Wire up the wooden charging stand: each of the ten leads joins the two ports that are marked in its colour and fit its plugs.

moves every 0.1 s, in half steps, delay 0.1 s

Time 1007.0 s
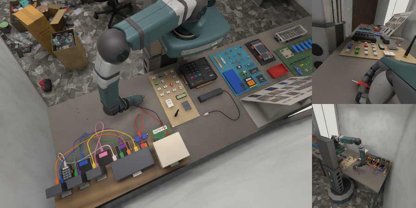C568 R479722352497582558600500506000t517535606i519555608m506544564e474597335

R500500500490492500500
R500498500482486499500
R500500500480486497500
R500500500486490498500
hold
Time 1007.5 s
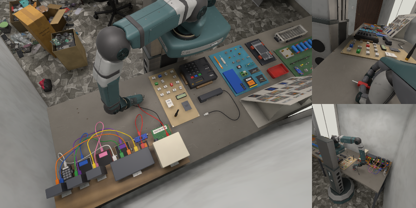C568 R479722351493588547599500515000t517535606i519555608m506545563e474593335

hold
hold
Rt501507497i502492495m500500501
R500496500t502514492i503486490m500500502
R503480498502504506500t503522487i505480484
R504462495505510514500i504479484m500501500
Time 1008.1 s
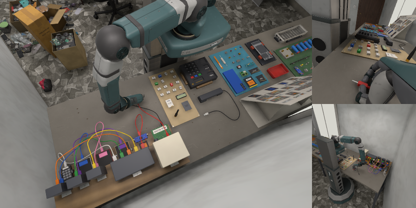C568 R479721351493588547599500515000t518535606i519555608m506544564e474591335

R506464491506516521500t503522486
R506474488508520527500i505478483
R508482487508522527500m500500499
R508486487508524527500
R506488488508526527500
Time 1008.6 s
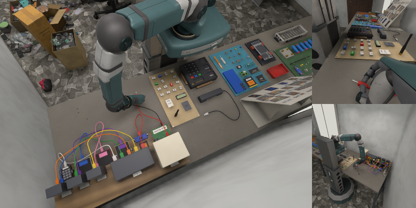C568 R481714348482582554598522499000t517535606i519555609m506545563e479580333

R506490488505526526500
R506494488504526525500
R505494486504528525500
R506494488502528523500
R506494488500528523500
